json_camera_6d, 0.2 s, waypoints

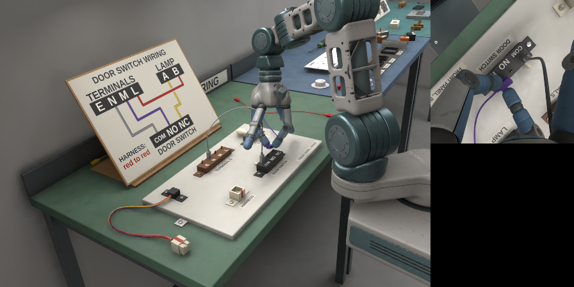R 150 -6 1117, 4 98 20, -81 -8 58, 8, tips 0 -13 157, 120 0 141, 0 14 157, -121 0 141. Base. Camera 601, -8 -88 -47
{"arm": {"position": [0.150, -0.006, 1.117], "rotation": [-0.582, 0.182, -0.793, -0.812, -0.083, 0.577], "gripper": 0.008, "thumb": [0.000, -0.013, 0.157], "index": [0.120, 0.000, 0.141], "middle": [0.000, 0.014, 0.157], "ring": [-0.121, 0.000, 0.141]}, "base": [0.000, 0.000, 0.000]}

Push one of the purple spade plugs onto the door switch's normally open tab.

{"arm": {"position": [0.151, 0.001, 1.121], "rotation": [-0.578, 0.182, -0.796, -0.815, -0.078, 0.574], "gripper": 0.005, "thumb": [0.000, -0.012, 0.157], "index": [0.120, 0.000, 0.142], "middle": [0.000, 0.013, 0.157], "ring": [-0.122, 0.000, 0.140]}, "base": [0.000, 0.000, 0.000]}
